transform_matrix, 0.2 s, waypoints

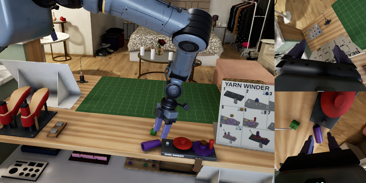R 328 -426 87, -15 15 -98, -62 -78 -2, 47. L 532 335 411, 51 24 -83, -34 -83 -45, 94. Base. Camera -446 -650 661, 83 36 -43, 41 -91 2
right matrix: 0.770 -0.620 -0.153 0.328 -0.602 -0.784 0.149 -0.426 -0.212 -0.022 -0.977 0.087; gripper: 0.047
left matrix: 0.789 -0.338 0.513 0.532 -0.509 -0.828 0.237 0.335 0.344 -0.448 -0.825 0.411; gripper: 0.094
base: 0.000 0.000 0.000

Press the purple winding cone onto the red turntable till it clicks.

right matrix: 0.722 -0.636 -0.273 0.323 -0.592 -0.772 0.233 -0.413 -0.359 -0.006 -0.933 0.080
left matrix: 0.789 -0.339 0.513 0.532 -0.509 -0.827 0.236 0.335 0.344 -0.448 -0.825 0.411
